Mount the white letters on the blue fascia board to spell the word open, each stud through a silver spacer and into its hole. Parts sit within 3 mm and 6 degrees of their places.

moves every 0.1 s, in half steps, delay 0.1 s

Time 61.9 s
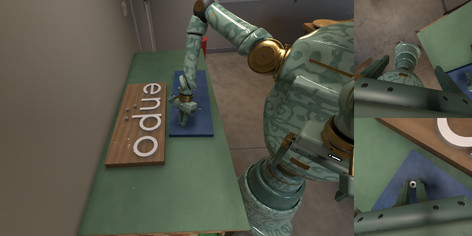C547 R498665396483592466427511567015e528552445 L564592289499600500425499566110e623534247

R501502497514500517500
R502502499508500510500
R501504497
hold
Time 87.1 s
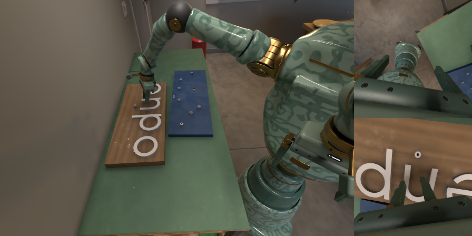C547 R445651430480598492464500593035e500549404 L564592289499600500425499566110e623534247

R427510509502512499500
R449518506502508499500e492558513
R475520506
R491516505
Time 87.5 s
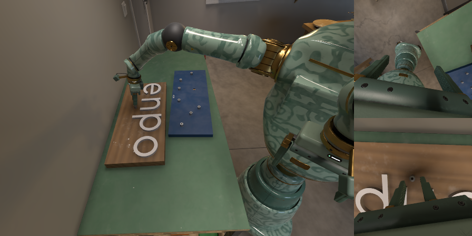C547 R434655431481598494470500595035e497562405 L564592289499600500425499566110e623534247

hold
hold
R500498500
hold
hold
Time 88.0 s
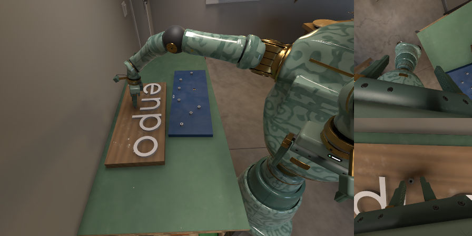C547 R433656431481598494470500595035e497563406 L564592289499600500425499566110e623534247

R501502496
R499508492e504500507
R499512492
R501514496498502501500
R501514497
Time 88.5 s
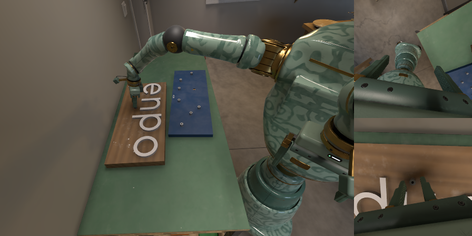C547 R433659430480598494470500595035e497564407 L564592289499600500425499566110e623534247

R500512500e502510508
R500508500e504506511
R502506499e503504510
Re502500506
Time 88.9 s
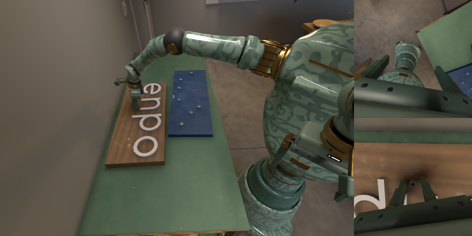C547 R433661430480598493471500596035e498565409 L564592289499600500425499566110e623534247

hold
hold
R501500502500500500465
hold
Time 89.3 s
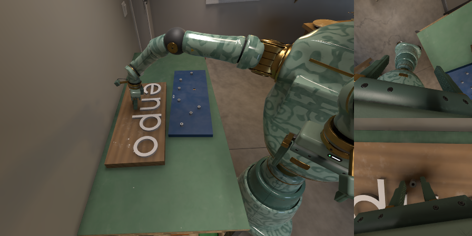C547 R433661430480598493471500596035e498566409 L564592289499600500425499566110e623534247

hold
hold
R501496497
R501488497
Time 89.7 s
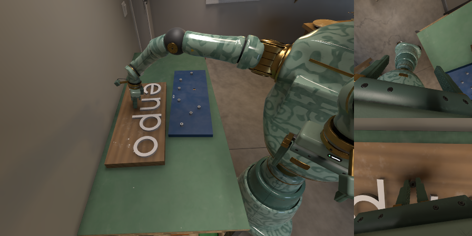C547 R433661430480598493471500596015e498565409 L564592289499600500425499566110e623534247

R502478499
R505462503
R513450506
R535458516
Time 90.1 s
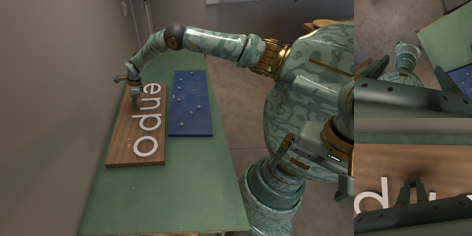C547 R434654430480598493471500596015e499558409 L564592289499600500425499566110e623534247

R561474526
R581490536
R592500543
R597504544502498499500
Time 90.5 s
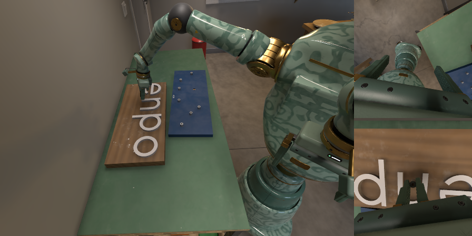C547 R450651438479598493471500596015e505546415 L564592289499600500425499566110e622534247

R597504544
R597504544
R599504545
R600504547
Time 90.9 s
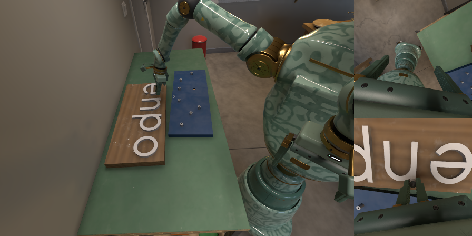C547 R471651448479598494470500596015e514539424 L564592289499600500425499566110e623534247

R598504548
R598504548
R595502547
R595502547
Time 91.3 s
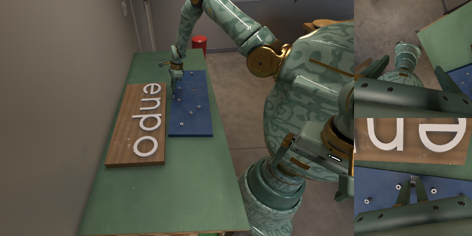C547 R493652458479598494471500596015e526535435 L564592289499600501425499566110e623534247

R593504545
R593504545
R590506544e561502537
R571516536
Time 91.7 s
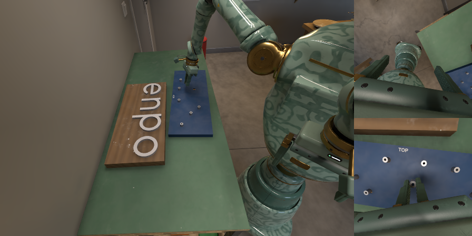C547 R513653468479598494471500596015e539535443 L564592289499600501425499566110e623534247

R548526524
R523526513
R508520504
R502510499
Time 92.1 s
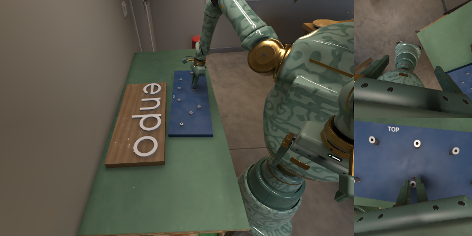C547 R520659471480598493471500596015e543539448 L564592289499600500425499566110e623534247

R500502500
hold
hold
R500510500493500498500
R499520498486500496500
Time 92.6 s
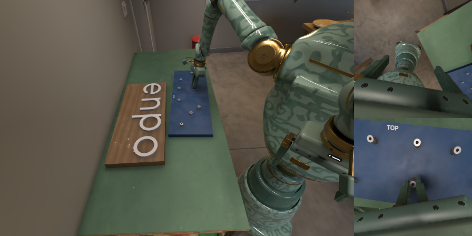C547 R520659471480598493471501596015e542541448 L564592289499600500425499566110e623534247

R499522498484500495500
R500518500486500496500
R500514500
R500512500
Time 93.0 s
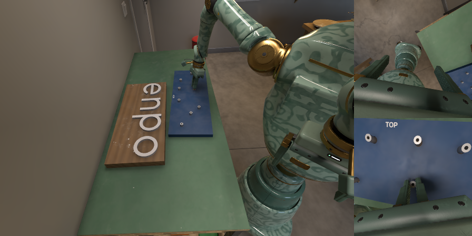C547 R519664471483597483471512595015e538547449 L564592289499600500425499566110e623534247

R501508502
R499508504502500499500
R499508503513500502500
R498508501523500505500
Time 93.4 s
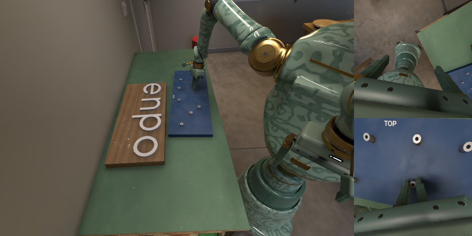C547 R520664471483597484471511595015e539547449 L564592289499600500425499566110e623534247

R497510499516500505500
R497510499
R497512499
hold
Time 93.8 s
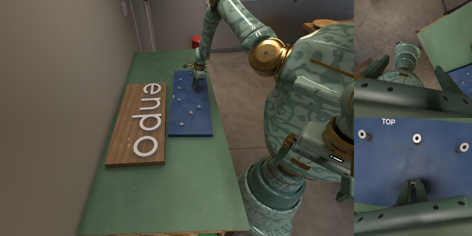C547 R520665471480598493471501596014e543545450 L564592289499600500425499566110e623534247

R497512499502500499500
hold
hold
R496498499
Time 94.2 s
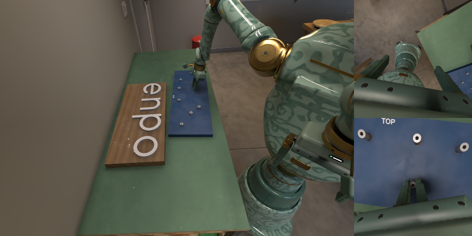C547 R520665471479598494471500596014e543545450 L564592289499600501425499566110e623534247

R496484499
R499470498
R502466499
R502478499
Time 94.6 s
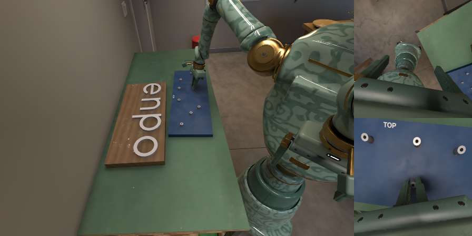C547 R519661471480598494471500596014e542541448 L564592289499600500425499566110e623534247

R500492500
hold
hold
hold
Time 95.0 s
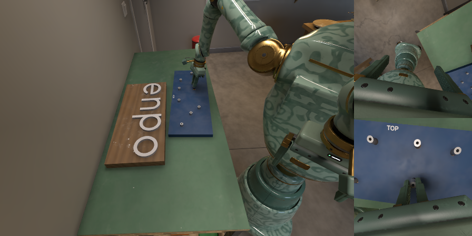C547 R519659471480598494471500596014e542540448 L564592290499600500425499566110e623534247

hold
R503500501
hold
hold
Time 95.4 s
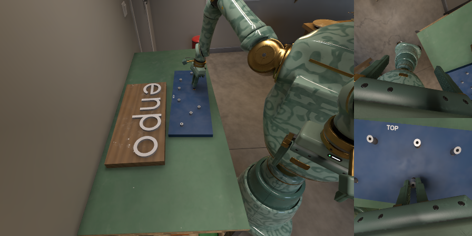C547 R520659471480598494471500596014e543540448 L564592289499600500425499566110e623534247

hold
R500498500504500492500
R500496500506500485500
R499496498506500481500
R500498500507500483500
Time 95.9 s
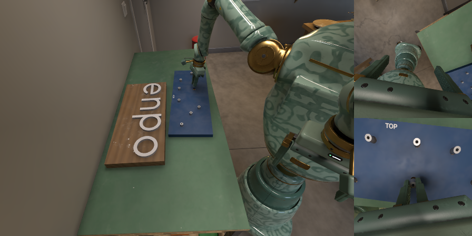C547 R519658471487599497471499596014e534539443 L564592289499600500425499566110e623534247

R502500499505500490500
hold
hold
hold
